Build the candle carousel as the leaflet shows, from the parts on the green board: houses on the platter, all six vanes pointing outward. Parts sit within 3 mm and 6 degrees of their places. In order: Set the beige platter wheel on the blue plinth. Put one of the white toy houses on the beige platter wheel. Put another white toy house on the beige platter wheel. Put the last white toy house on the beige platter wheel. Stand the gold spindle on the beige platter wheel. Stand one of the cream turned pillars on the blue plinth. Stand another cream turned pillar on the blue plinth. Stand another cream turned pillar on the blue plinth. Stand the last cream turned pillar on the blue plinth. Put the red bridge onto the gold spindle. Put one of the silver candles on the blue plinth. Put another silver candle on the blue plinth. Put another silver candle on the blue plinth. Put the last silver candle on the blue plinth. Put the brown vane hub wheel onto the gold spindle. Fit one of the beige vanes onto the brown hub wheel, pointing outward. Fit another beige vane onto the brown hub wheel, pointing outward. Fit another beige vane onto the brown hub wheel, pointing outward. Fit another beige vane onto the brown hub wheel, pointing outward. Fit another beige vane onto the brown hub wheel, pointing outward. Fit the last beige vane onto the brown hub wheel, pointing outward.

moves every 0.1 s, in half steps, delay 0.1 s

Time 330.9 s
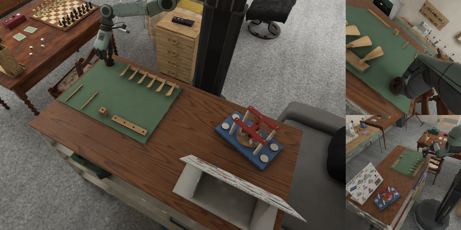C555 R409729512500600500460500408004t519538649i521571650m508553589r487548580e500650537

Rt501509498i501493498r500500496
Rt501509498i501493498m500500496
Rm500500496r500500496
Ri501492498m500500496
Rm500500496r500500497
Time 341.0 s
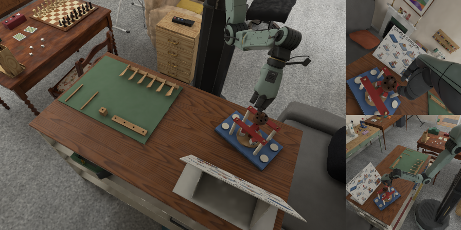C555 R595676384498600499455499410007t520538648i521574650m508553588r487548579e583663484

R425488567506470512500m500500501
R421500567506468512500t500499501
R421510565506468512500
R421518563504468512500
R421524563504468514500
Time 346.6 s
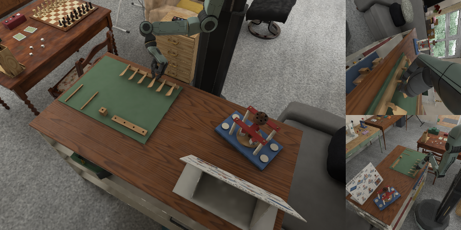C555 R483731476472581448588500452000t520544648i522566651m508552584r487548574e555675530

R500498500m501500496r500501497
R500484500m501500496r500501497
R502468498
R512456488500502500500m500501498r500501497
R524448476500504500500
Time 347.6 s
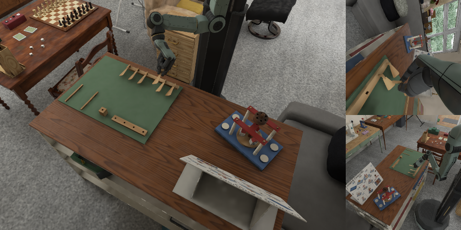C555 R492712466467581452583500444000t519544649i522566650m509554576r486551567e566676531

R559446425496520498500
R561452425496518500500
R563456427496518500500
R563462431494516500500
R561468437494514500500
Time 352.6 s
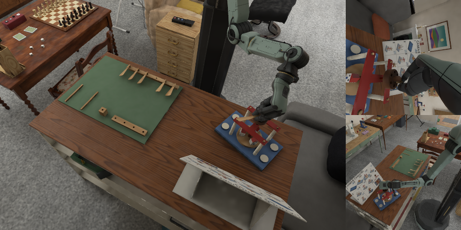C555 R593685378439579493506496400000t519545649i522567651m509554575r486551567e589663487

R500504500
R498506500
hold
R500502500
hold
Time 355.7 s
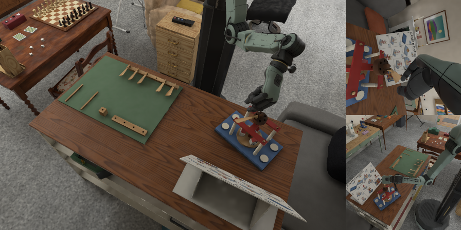C555 R582675386443582500493495400008t519537648i521575650m508552590r487548579e586665488

R432486549500536492500
R431488551500536492500
R427490555498538490500
R423494557498538490500
R419498559498538492500
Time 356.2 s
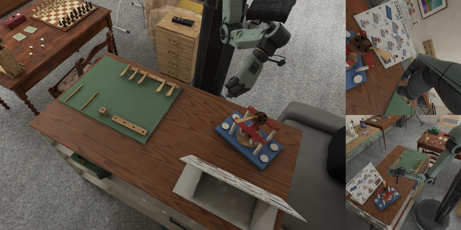C555 R563672401455588516460496408008t519537648i521575650m508552590r487548579e580667491

R419502561496538492500
R417508563496536492500
R415512563496536492500
R415516565494536492500
R415520567494536494500
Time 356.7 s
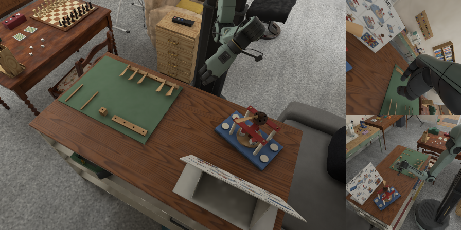C555 R544674417469592524434497425008t519537648i521575650m508552590r487548579e572670498

R415524567494536494500
R417528567492536494500
R417532567492538496500
R419534567492536496500
R421538565492536496500
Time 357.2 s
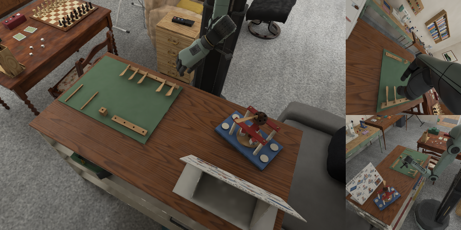C555 R519682437486596525411498455008t519537648i521575650m508552590r487548579e565674509

R423542565492536498500
R425544563490536500500
R429544561490536500500
R433546561490536500500
R433546559490536500500
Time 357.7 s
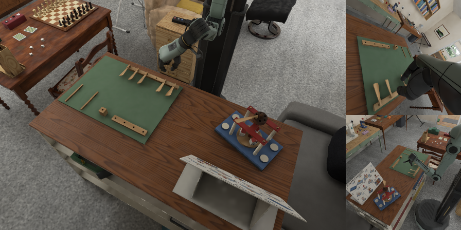C555 R499693454497598519401499487008t519537648i521575650m508552590r487548579e563675520

R437548559490536500500
R441546555490536502500
R443546553490536504500
R447546553490536504500
R449546552490536506500
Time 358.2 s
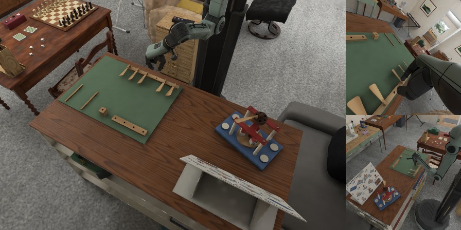C555 R483706469502600509402501521008t519537648i521575650m508552590r487548579e563676525

R449548552490536506500
R454548550492530506500
R456550546494524504500
R466546536496516504500
R480536522
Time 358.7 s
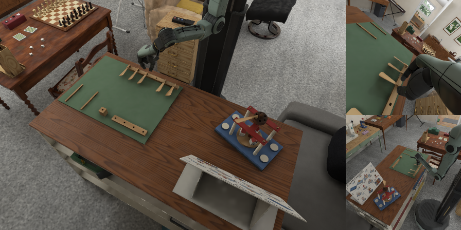C555 R470719482501600500412501547008t519537648i521575650m508552590r487548579e563676527

R492522510
hold
hold
R500502498
R500510500
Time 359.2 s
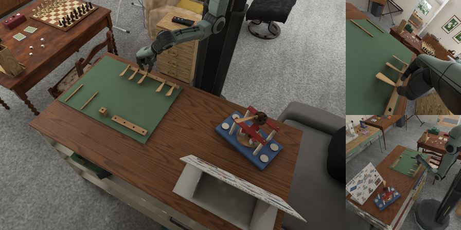C555 R469723484500600500413500548008t519537648i521575650m508552590r487548579e563676528

R500520500
R500526500
R500528500
R500522500
R500516500
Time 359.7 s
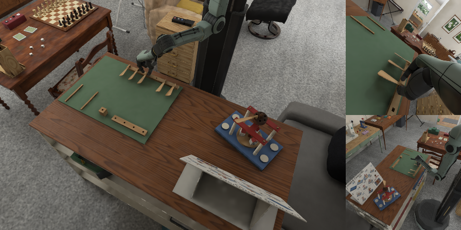C555 R469729484500600500412500548008t519537648i521575650m508552590r487548579e564676528

hold
hold
Rt500502500i500499500
Rt500505500i500496500
hold
Rt500504500i500496500
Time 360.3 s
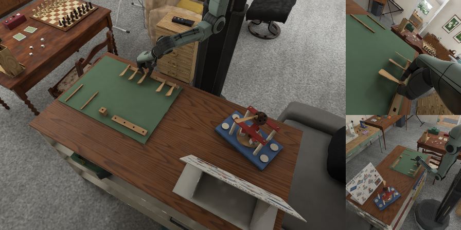C555 R468730484500600500412500548006t519538648i521574650m508552590r487548579e564676528

Rt500504500i500496500
Rt500504500i500496500
Rt500504500i501495500
Rt500499500i501495500
Rt500502499i500498499
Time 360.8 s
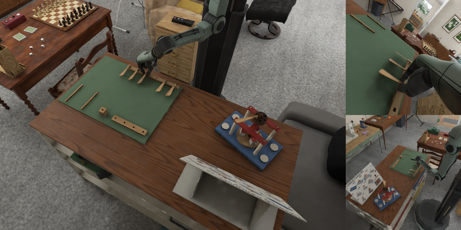C555 R469730484500600500412500548000t520544649i522568650m508552590r487548579e564676528

Rt501506498i501495498m500500497r500500498
Ri501496498m500499496r500500496
hold
Rm500500496r500500496
Rm500500496r500500497
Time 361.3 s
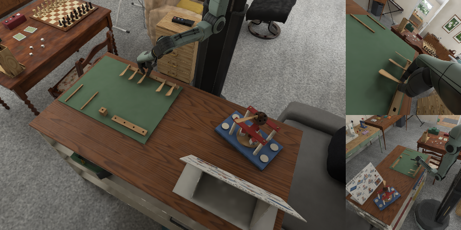C555 R469730484500600500413500548000t520544648i522567650m508551586r487548576e564676528

Rm500500496r500500497
R500498500t500506498i500495498m500500496r500501497
R500484500
R502468498m500501497r500501498
R512458486500496500500i501494498r500501498
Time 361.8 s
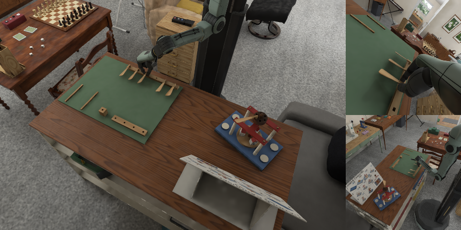C555 R469729484500600500413500548000t520545648i522567650m508552580r487549571e564676528

R524456474500492498500t501503499i501497499m500501499r500501499
R540452460500486498500t501503500m500500501r500501501
R555448447498476500500t501504499m500500502
R563450439496468500500t501505499i500496499r500500501
R565452439496466498500i500495499m500501500
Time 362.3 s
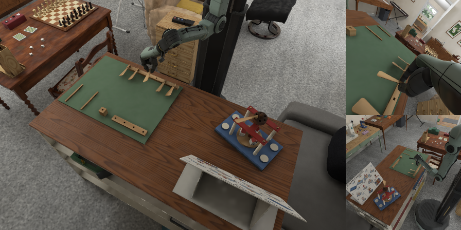C555 R475718477500600499409500541000t519545648i522567650m508553579r487550570e566676529

R567454439496466498500t501506498i501494498m500501498r500500499
R569454435496466496500i501493498m500501497r500501498
R571456435496468496500t501507498r500501497
R571458435496470498500m500500498
R571460435496472496500
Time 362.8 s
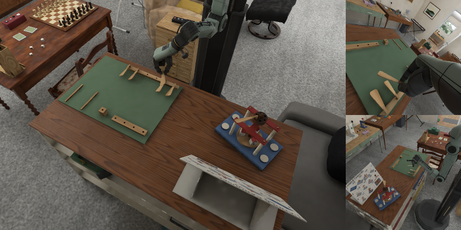C555 R496703458501600496400501508000t520545648i522567650m508554578r486551569e568676531

R573460435498474496500
R573460435498474496500
R575462433498476496500
R575462433496478496500
R575464435496478496500
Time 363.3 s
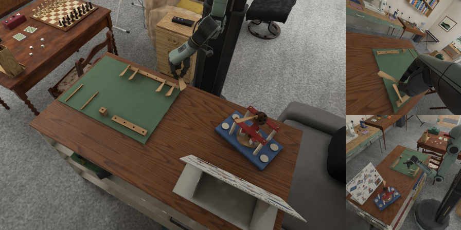C555 R516692440503600495401502483000t519545648i522567650m508554577r487551568e566676525

R575466435498480496500
R577466433498480498500
R577466433498482498500
R577468435498484496500
R577468435500484496500
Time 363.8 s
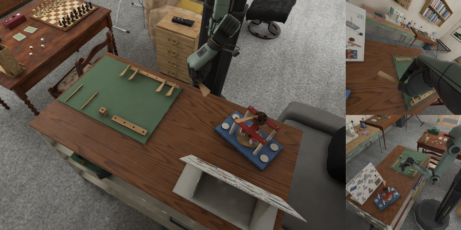C555 R537683423505600494406503466000t519545648i522567650m508554577r487551568e567674511

R577470435500484496500
R579472435498486498500
R579472435498486498500
R581472435498486498500
R581476437498488498500
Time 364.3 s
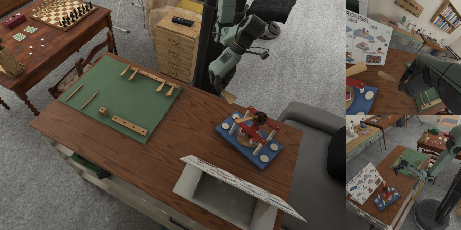C555 R559675405508600495412504453000t519545648i522567650m508554577r487551568e573669494

R581478437498490498500
R581480437498490496500
R583484437498490496500
R583488437498490498500
R581494439498490498500
